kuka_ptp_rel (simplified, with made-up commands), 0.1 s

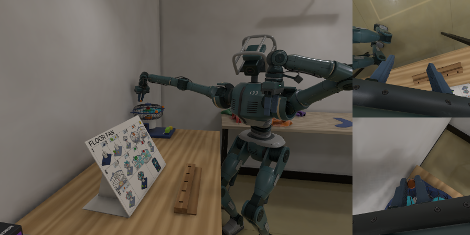R joints 124 67 -123 32 -103 86 -127, 383 -794 250, -3 -42 -91, -100 5 1, 17. L joints 152 59 -125 107 -56 102 141, 369 301 330, 1 -1 -100, 99 16 0, 68. Torso joints 301. Base. Camera 1194 739 507, -59 -77 -23, -79 61 0

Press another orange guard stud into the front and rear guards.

R: PTP_REL {A1 -0.34, A2 0.37, A3 -0.02, A4 0.43, A5 0.07, A6 -0.41, A7 0.28}
R: GRIP(0.0)
L: PTP_REL {A1 0.01, A2 0.06, A3 -0.01, A4 0.01, A5 -0.03, A6 0.01, A7 -0.03}
